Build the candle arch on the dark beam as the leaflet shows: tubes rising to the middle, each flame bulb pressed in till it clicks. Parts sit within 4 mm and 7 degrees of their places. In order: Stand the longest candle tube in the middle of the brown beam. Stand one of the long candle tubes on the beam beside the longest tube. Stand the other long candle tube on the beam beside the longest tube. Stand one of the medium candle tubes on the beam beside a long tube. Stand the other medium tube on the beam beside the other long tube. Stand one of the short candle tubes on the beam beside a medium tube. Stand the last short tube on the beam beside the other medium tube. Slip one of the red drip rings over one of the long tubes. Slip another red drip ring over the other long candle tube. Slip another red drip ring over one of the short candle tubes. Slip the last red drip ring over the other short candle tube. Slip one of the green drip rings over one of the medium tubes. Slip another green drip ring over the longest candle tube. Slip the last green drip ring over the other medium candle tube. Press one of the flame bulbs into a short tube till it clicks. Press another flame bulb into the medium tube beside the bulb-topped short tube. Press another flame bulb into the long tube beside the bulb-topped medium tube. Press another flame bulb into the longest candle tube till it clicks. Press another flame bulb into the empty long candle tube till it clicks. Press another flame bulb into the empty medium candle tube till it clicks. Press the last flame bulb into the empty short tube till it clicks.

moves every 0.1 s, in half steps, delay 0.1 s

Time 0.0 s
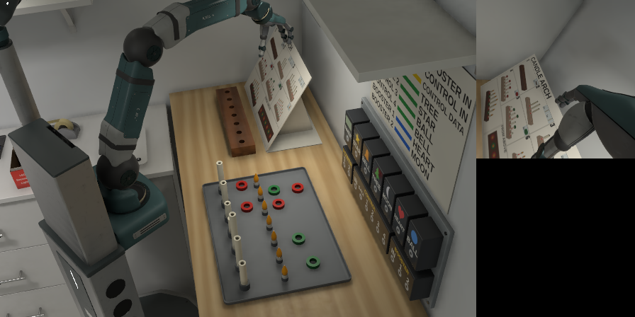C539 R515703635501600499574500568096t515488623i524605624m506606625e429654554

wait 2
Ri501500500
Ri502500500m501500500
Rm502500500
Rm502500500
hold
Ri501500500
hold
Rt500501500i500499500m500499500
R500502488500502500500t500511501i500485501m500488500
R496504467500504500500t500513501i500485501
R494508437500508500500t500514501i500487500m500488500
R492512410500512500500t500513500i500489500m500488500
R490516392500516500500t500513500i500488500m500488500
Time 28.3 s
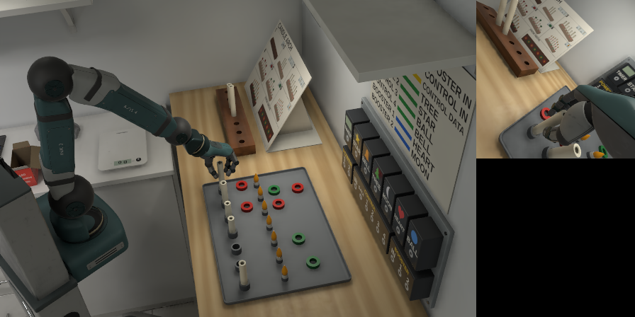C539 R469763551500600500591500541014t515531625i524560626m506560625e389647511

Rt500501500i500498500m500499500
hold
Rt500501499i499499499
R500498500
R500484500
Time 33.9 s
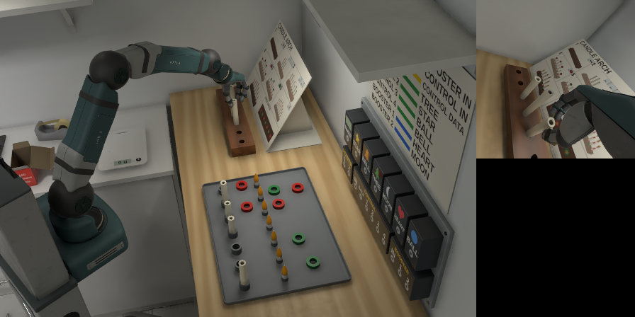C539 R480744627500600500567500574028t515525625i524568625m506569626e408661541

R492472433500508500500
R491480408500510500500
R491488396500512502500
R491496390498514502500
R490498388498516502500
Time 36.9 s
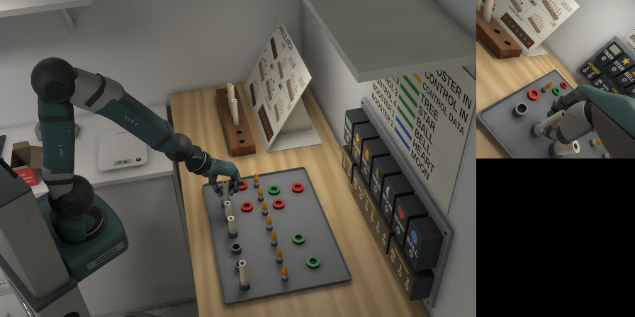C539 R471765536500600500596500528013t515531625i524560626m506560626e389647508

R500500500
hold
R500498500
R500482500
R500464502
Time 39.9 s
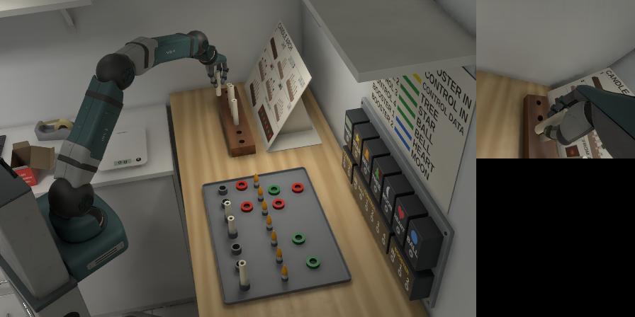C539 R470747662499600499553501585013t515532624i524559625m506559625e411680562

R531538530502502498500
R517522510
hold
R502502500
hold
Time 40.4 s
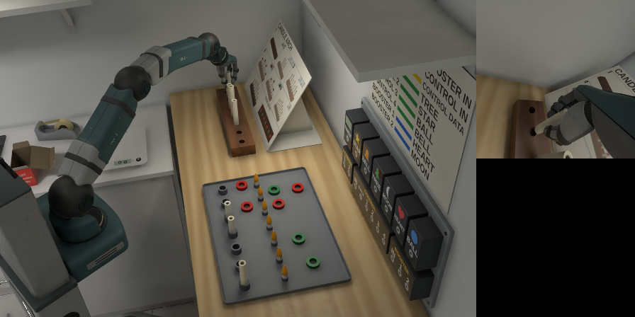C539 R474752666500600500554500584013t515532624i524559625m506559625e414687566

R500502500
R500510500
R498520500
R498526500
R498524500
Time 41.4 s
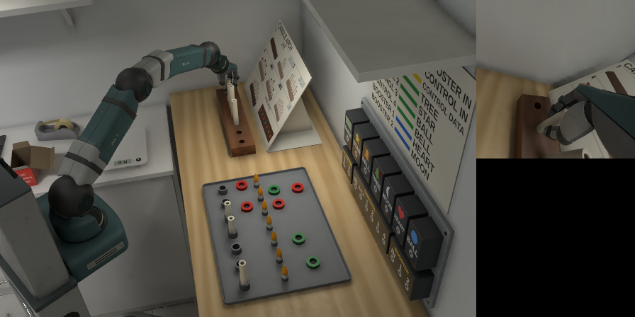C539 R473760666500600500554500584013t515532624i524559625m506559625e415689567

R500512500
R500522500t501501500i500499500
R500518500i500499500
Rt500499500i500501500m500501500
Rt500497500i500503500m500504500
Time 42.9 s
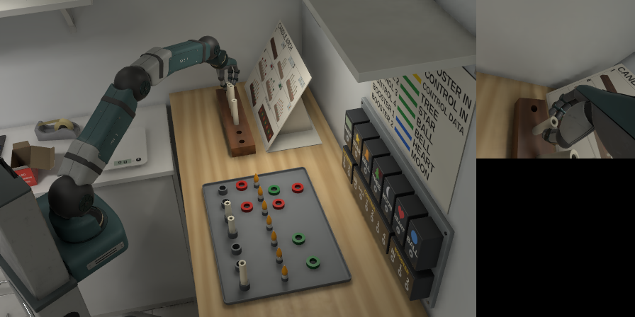C539 R473749666500600500554500584027t515526624i524568625m506569625e414686565

R501416460500504500500
R502430434500506500500
R505440412498508500500
R507454398498510500500
R507468394498512502500
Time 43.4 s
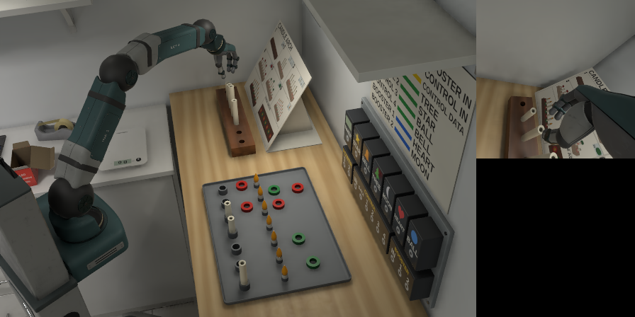C539 R474732648500600501559499581028t515526624i523569625m506569625e409668551

R506478390498512502500
R506484388498512500500
R508488386500514500500
R510494386500514500500
R510498386498516502500
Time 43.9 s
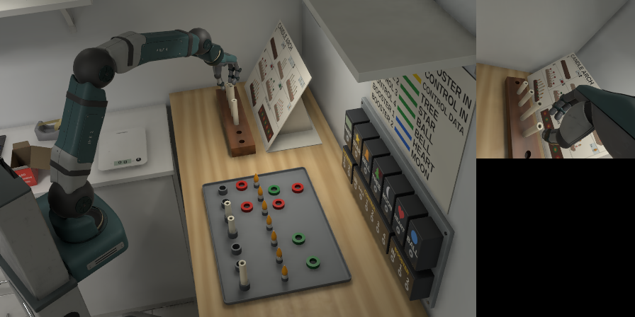C539 R475728619501600501568499573028t515526624i523569625m506569625e400654532

R508500386498516502500
R508500386498516502500
R508502384498518500500
R510504384498518500500
R510508384498520500500
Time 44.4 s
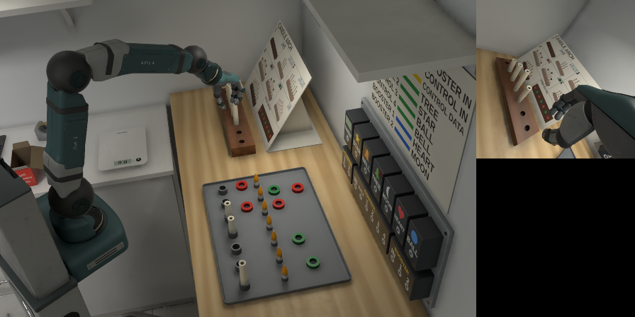C539 R477728590500600501579499562028t515526624i523569625m506569625e390648517

R510508384498522502500
R510510384498522502500
R510510384498522500500
R510512384498524500500
R511512382498526500500
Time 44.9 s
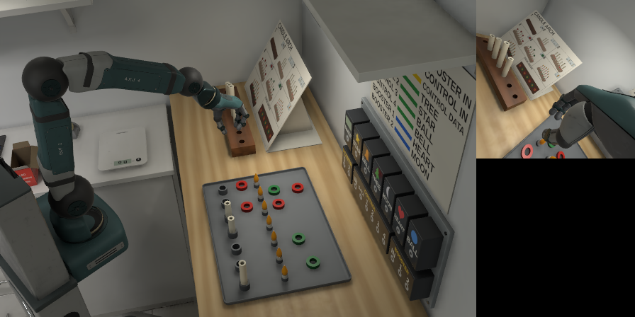C539 R478731558500600501590500543028t515526624i523569625m506569625e381645507

R511514380498526500500
R511514380498528500500
R511514382498528500500
R511516382498528502500
R509516380498530502500
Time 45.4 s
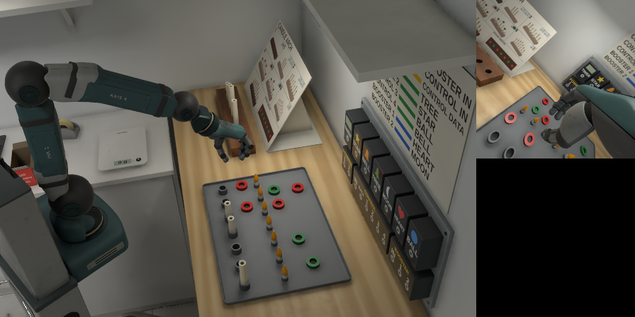C539 R480734530500600501598500519028t515526624i523569625m506569625e374645504

R509516378498530500500
R509518378498530500500
R509518380498530500500
R509520380498530500500
R507520378498530500500
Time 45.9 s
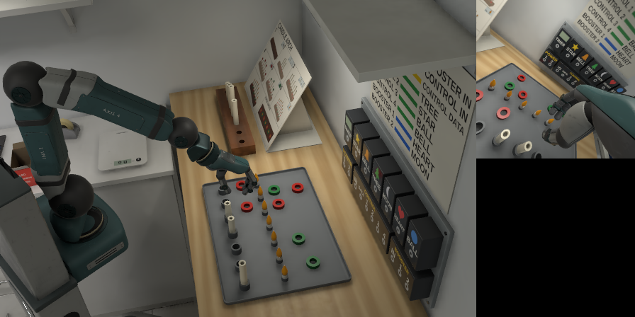C539 R482739504500600501600500495028t515526624i523569625m506569625e374645504

R507522378498530500500
R507522378498528500500
R507524380498528500500
R504526384498526500500
R504530390498524500500
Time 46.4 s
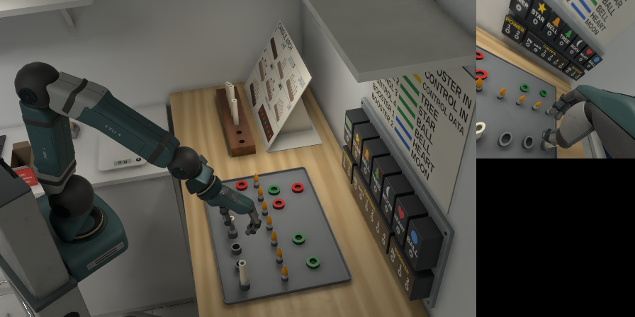C539 R483745473500600501595500468028t515526624i523569625m506569625e383646502

R503530414498518500500
R501528442498512500500
R500516468
hold
hold
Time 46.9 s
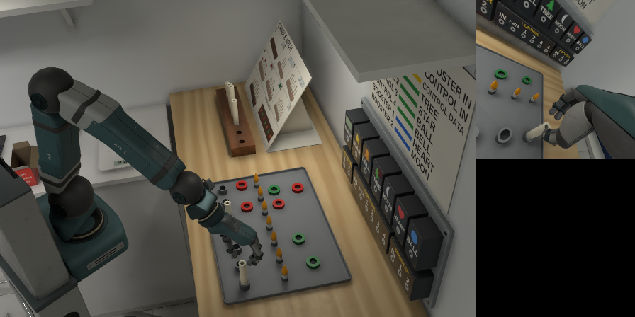C539 R484750463500600500592500462028t515526624i523569625m506569625e389647498

R500500498
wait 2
R500516498
R498534498500502500500m500501500
R498554498t500502500i500499500m500500501
R500564500t500504500i500496500m500496500
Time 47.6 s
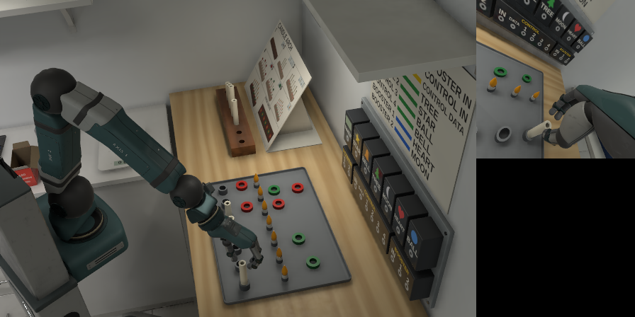C539 R484756462500600500592500461028t515526624i523568625m506569625e393647496

R500560500t500511500i500488500m500488500
R500544500t500501500i500499500m500499500
R498522500t500502500i500500499m500499500
Ri500498500m500499500
R500500500t500502500i500496500
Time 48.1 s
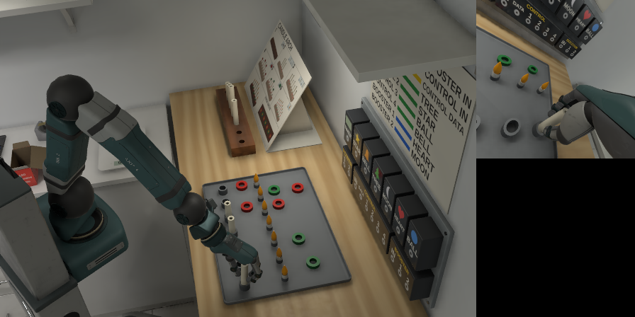C539 R483766462500600500592500461018t515531624i524564625m506564625e399649494

hold
R500496500
R500482500t501502500i500498500m500499500
R500466502
R501462510500498500500
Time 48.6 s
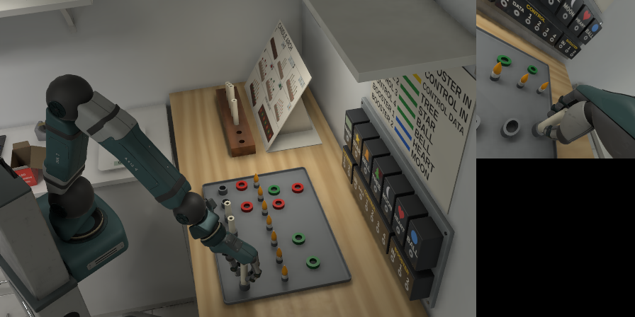C539 R484763462500600500592500461013t515532625i524561626m506560625e397649495

R501464522500494500500t500502499i500498499m500499499
R500470552500488500500
R498474582500482500500
R500476601500476500500
R501480609500474502500
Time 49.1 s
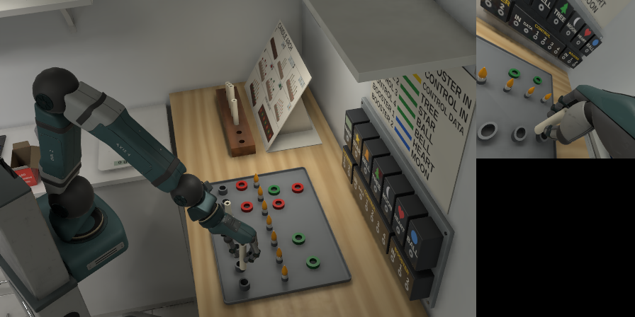C539 R483755474501600500596499471013t515532624i524560625m506559625e388646500

R500484613502472502500
R502486615502472500500
R501488619502472500500
R499490619502470500500
R499490619502470500500
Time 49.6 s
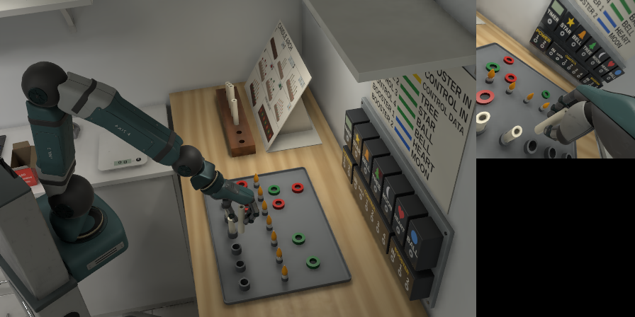C539 R483751502500600499600500496013t515532624i524560625m506560625e383646504

R499490619502470500500
R499490619502472500500
R499492621502472500500
R497494621502472500500
R497494621502472500500
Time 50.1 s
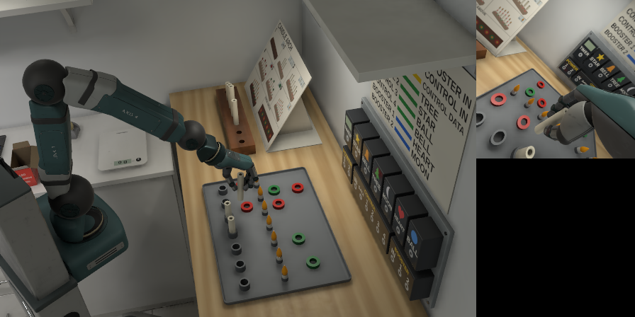C539 R483748534500600499597500524013t515532624i524560625m506559625e385646507

R497494621502472500500
R497494621502474498500
R497496621502476500500
R497496621502476500500
R497498621502476500500
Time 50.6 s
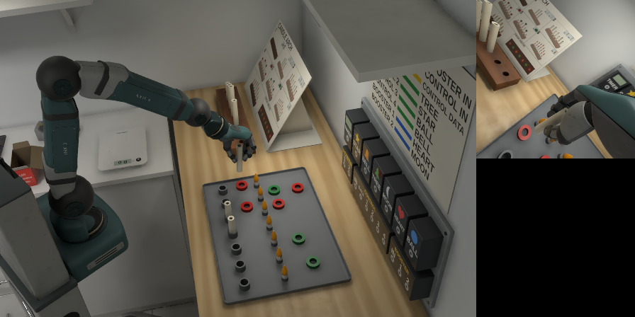C539 R483747560500600499590501544013t515532624i524560625m506559625e392647513

R495498618502478500500
R496500616502480500500
R496502616502480500500
R495504618502480498500
R496508616502482498500
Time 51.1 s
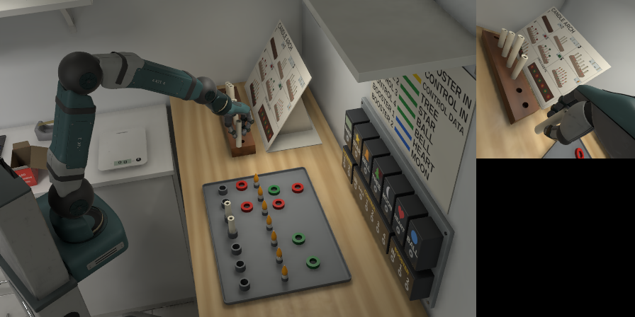C539 R483747589500600499580501560013t515532624i524560625m506560625e401652524

R496512612502484500500
R495516604502486500500
R496522578502490500500
R496524550502494498500
R499516524
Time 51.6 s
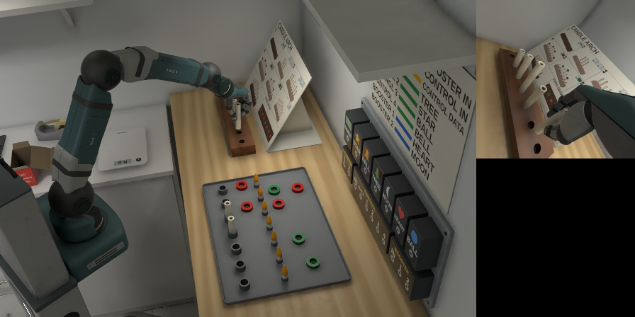C539 R482751613500600499572501569013t515532624i524560625m506560625e408659536

hold
hold
R498498500500500500500
hold
hold
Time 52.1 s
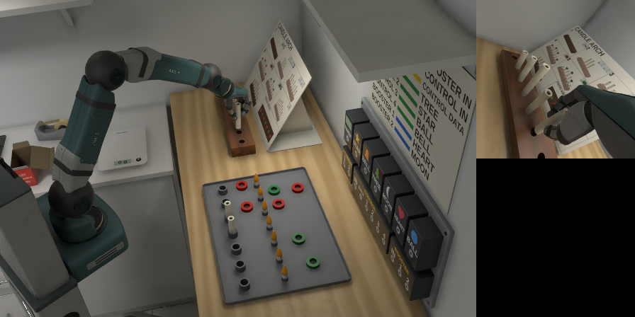C539 R482752615500600500571500570013t515532624i524560625m506560625e408659537

R502512500
R502522500
R502526500
R500524500
R500524500
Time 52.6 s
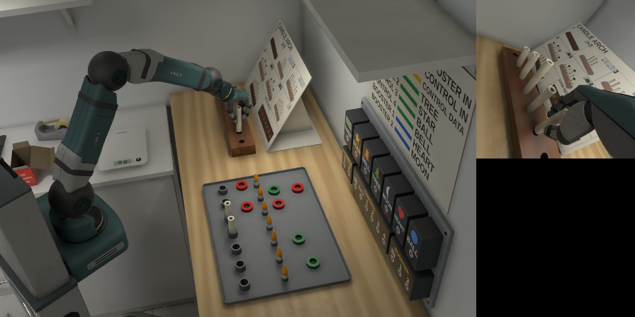C539 R482757615500600500571500570013t515532624i524560625m506560625e409661538

R500520500
R500512500
hold
hold
hold
R500512500
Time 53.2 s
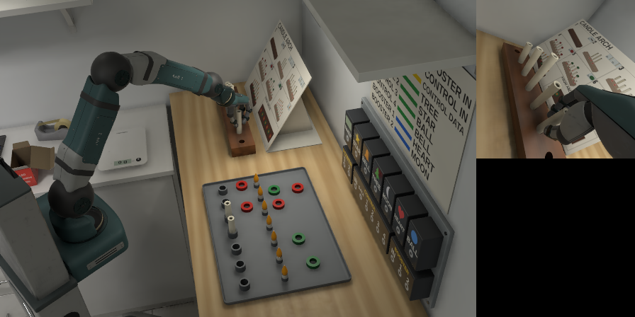C539 R482760615500600500571500570013t515532624i524560625m506560625e410661539

R500522498t501502500
R500518500t500501500i500499500
R500506500t500499500i500501500m500501500
Rt500497500i500504500m500504500
hold
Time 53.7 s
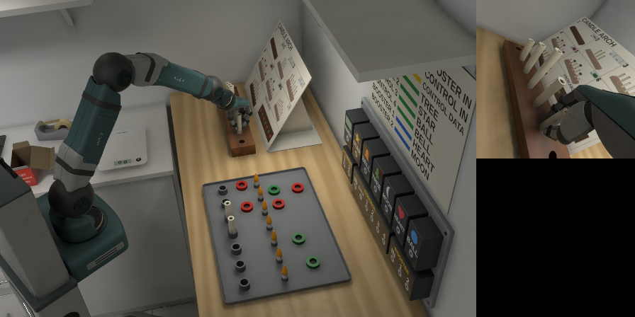C539 R482763615500600500571500570015t515531624i524561625m506561624e411662540

hold
R500496500t500496500i500505500m500505500
R500480500i500505500
R500462500m500504501
R500442500t501499500
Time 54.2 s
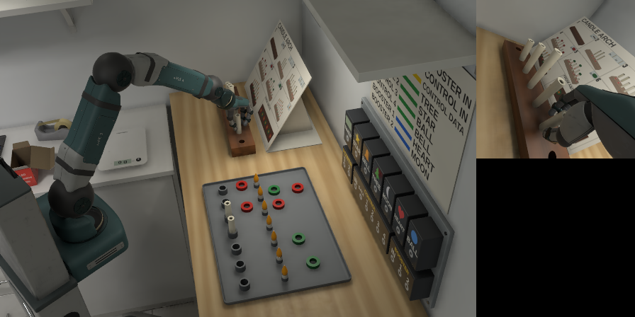C539 R482760615500600500571500570026t514526624i524567625m506567625e410661539

R500434498
R499442488500502500500
R498458469500504500500
R495472441500508500500
R492480414500510500500
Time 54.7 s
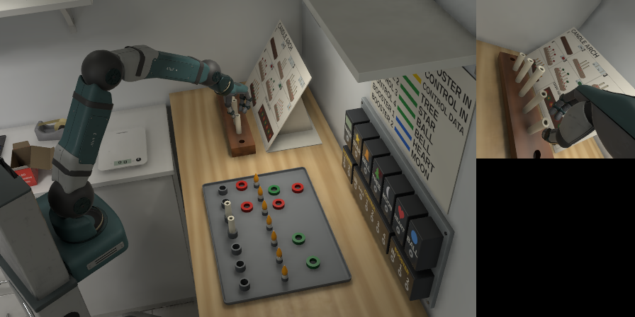C539 R482747611500600500573499569027t515526624i524568625m506568625e404656532

R491486398500514498500
R491492392500516498500
R491498390500516498500
R491502390500518498500
R491504390500518498500
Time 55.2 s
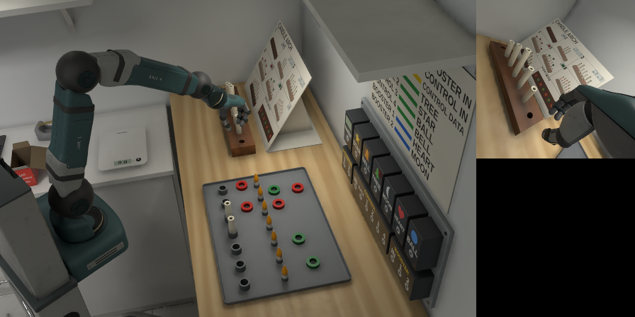C539 R479744582503600502582497557027t515526624i524568625m506568625e393648517

R492506388500520500500
R492508388500520500500
R494510386500522498500
R494512386500522498500
R492514386498524498500
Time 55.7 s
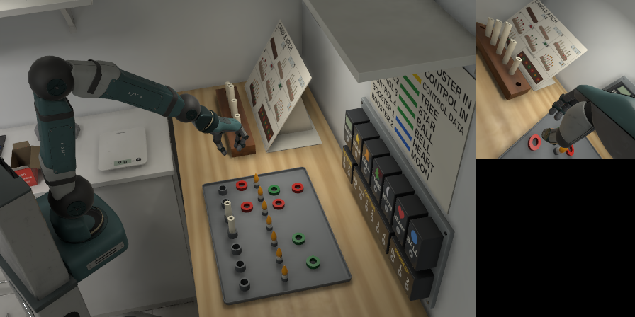C539 R476746557505600503591495542027t515526624i524568625m506568625e382646508

R494516388498526498500
R494520388500526498500
R493524390498526500500
R494528399498526500500
R497532425498518500500
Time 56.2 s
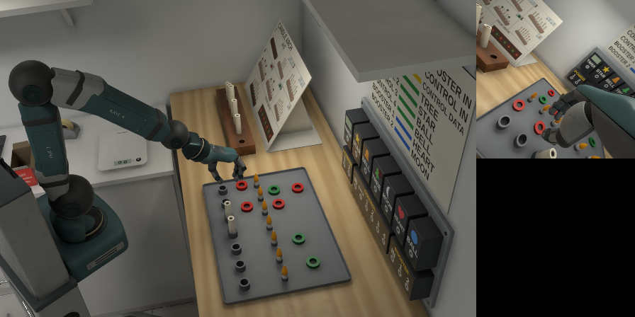C539 R474752527506600502598493518027t515526624i524568625m506568625e376645504

R498530453498512500500
R501518476
R501508488
hold
hold
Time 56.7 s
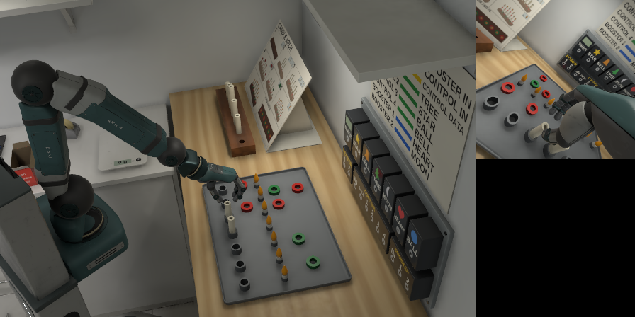C539 R473756521507600501599493513027t515526624i524568625m506568625e378645505

hold
hold
R500518500
R500536500t500506500i500494500m500494500
R502546500t500503500i500497500m500499500
R500542500i499499500m500499500
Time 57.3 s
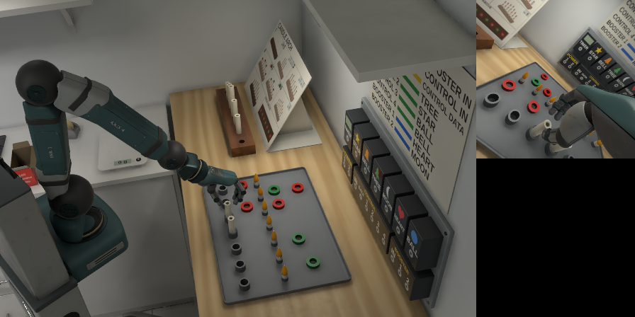C539 R474762521506600501599493513021t515529624i524565625m506565626e384646505

R498526500t500504500i500495500m500494500
R500510500i500495500m500495500
Rt500505500i500495500m500494500
Rt500502500i500495500m500496500
R500496500t500501499i499499499m500499499
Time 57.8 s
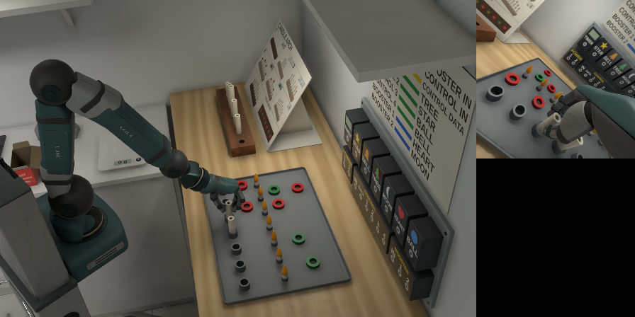C539 R474766521507600501599493513013t515532625i524561626m507559626e388646506

R500482500
R500466502
R499460512500496500500
R495464528500492500500i500499500
R489468559500482500500
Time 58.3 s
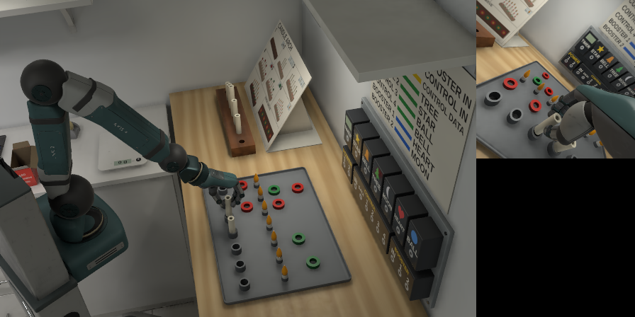C539 R473759523507600501599493515013t515532624i523561625m506559625e380645505

R481472588500474500500
R475476606500470500500
R474482614502468500500
R471486619502468500500
R471488621502468500500
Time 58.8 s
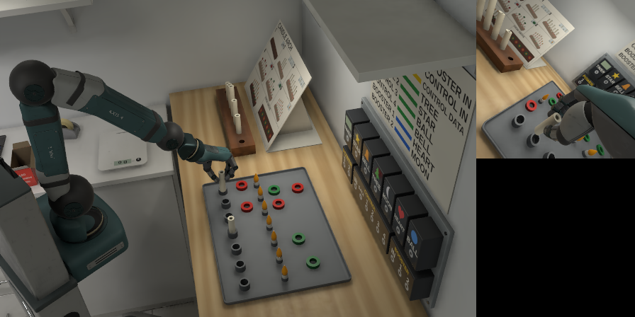C539 R468753546507600502592493538013t515532624i524561625m506559625e377645505

R471488621502470500500
R473488622502470500500
R473490622502472502500
R473492622502474502500
R475492622502474500500
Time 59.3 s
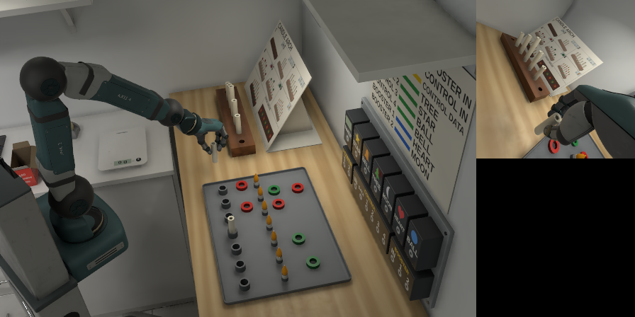C539 R462749578505600504577494563013t515532624i524561625m506559625e384646511

R475492622502476500500
R477494622502478500500
R481494623502480500500
R483496623502480500500
R485496621502482500500
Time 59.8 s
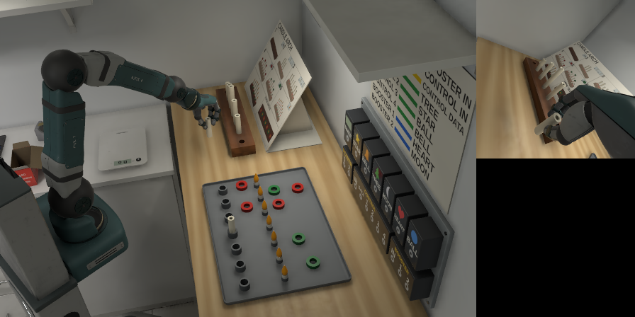C539 R458748606504600505565494576013t515532624i524561625m506559625e392650525

R489496622502484500500
R493496620502486500500
R497500621502488500500
R501500619502488500500
R508502618502490498500
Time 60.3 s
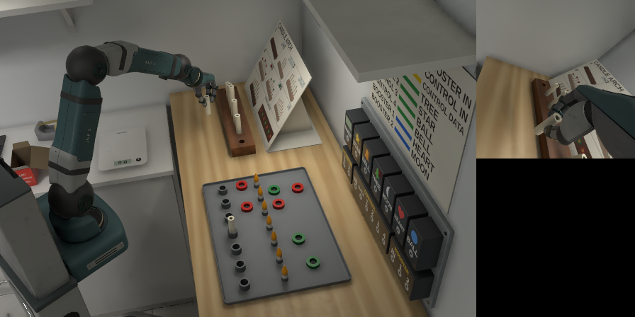C539 R457747639503600505554494584013t515532624i524561625m506559625e399659543

R514504617502492498500
R524506616502494500500
R532508613
R545512606
R551518595
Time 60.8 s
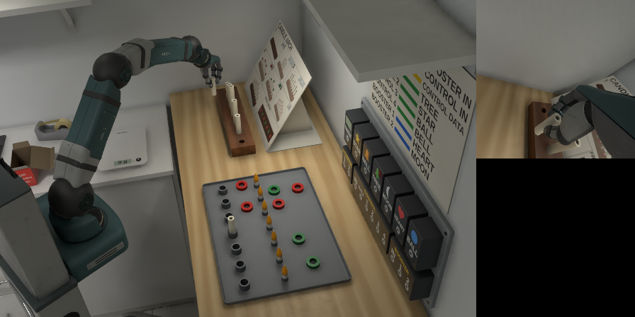C539 R464748669503600505549494587013t515532624i524561625m506559625e409680564

R546524568
R537524541
R522514517
hold
hold
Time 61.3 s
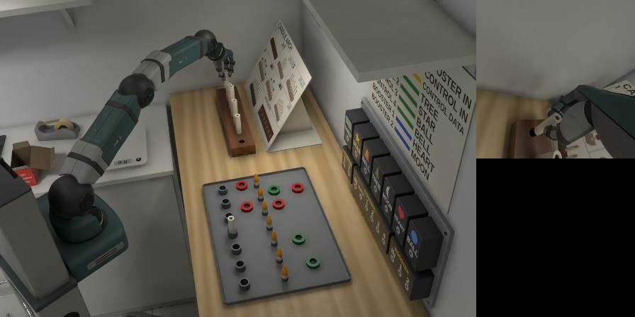C539 R471752679503600505550494587013t515532624i524561625m506559625e414698572

hold
R502500500502500500500
R500502500
R498512500
R496522501
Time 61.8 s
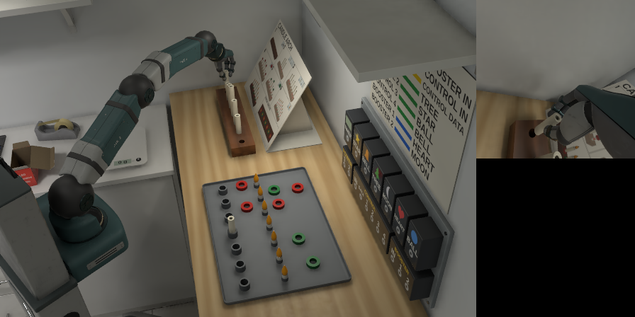C539 R471752679504600506550493586013t515532624i524561625m506559625e414697572

R498526502
R500524500
R502522498
R504518499500500500500
R504512499
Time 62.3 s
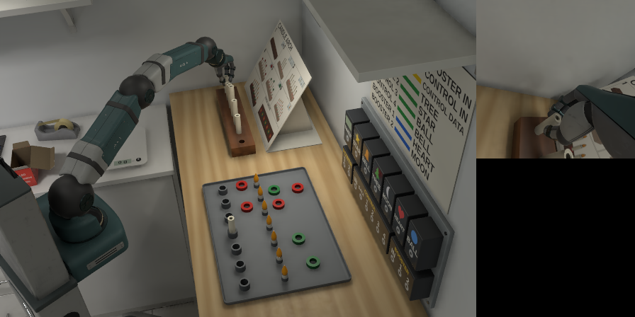C539 R471759679504600506550493586013t515532624i524561625m507559625e414699573

hold
hold
hold
R500512500
R500522500
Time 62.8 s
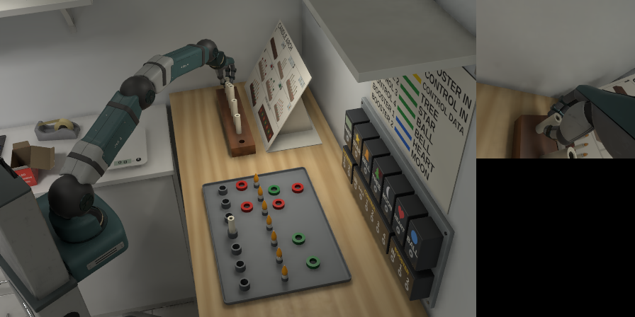C539 R472761679504600506550493586013t515532624i524561625m507560625e414699573

R500518500t500501500i500499500
R500506500t500499500i500501500m500501500
Rt500497500i500503500m500503500
hold
Rt500499500m500503500
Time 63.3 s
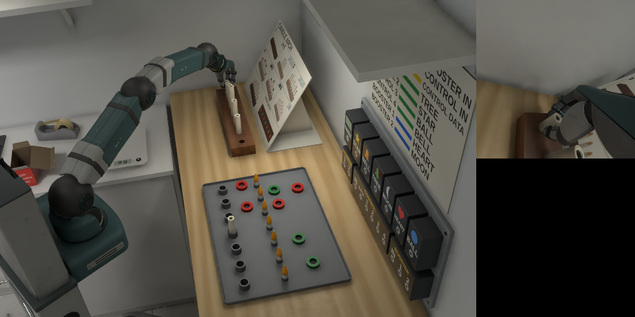C539 R472763679504600506550493586018t515530624i524564625m507562625e415700573

R500496500t500496500i500505500m500506500
R500480500i500504500
R500460498
R501434492
R500416482500502500500
